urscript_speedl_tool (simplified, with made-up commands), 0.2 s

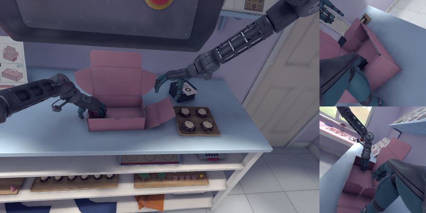R 92 457 641, -27 95 -13, -96 -25 10, 80, tips 15 -2 125, 21 92 125, 4 93 126, -12 93 121. L -239 603 596, -8 97 21, -98 -3 -21, 71, tips 15 -4 125, 21 -89 126, 4 -89 125, -13 -90 122. Base. Camera 624, 8 64 76, 99 -13 0

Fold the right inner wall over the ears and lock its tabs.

right: speedl(in_tool([-0.033, -0.070, -0.013, -0.13, -0.05, -0.48]), a=5)
right: rq_move(71)
right: set_thumb([0.000, 0.032, -0.001])
right: set_index([0.000, -0.019, -0.001])
right: set_middle([0.000, -0.019, -0.001])
right: set_ring([0.000, -0.013, 0.000])
left: speedl(in_tool([0.000, 0.000, 0.000, 0.00, 0.00, 0.00]), a=5)
left: rq_move(65)
left: set_thumb([0.000, 0.000, 0.000])
left: set_index([0.000, 0.000, 0.000])
left: set_middle([0.000, 0.000, 0.000])
left: set_ring([0.000, 0.000, 0.000])
set_base([0.000, 0.000, 0.00])
